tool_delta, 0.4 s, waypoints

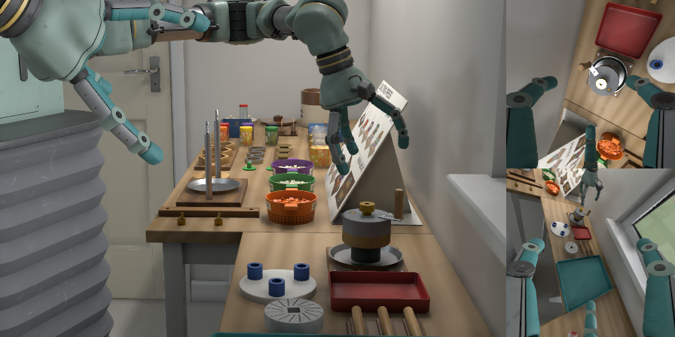R -108 78 718, 61 51 60, 73 -8 -68, 142, tips 0 -82 147, 71 41 147, -71 41 147. L 191 245 1186, 34 94 0, -67 24 -70, 112, tips 0 66 147, 54 -31 147, -54 -31 147. Base. Camera 1277, 0 22 97, 100 1 0

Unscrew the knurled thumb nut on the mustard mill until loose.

R500500500500500500500 L495505531481479491471t500489500i485509500m515509500 B500500500
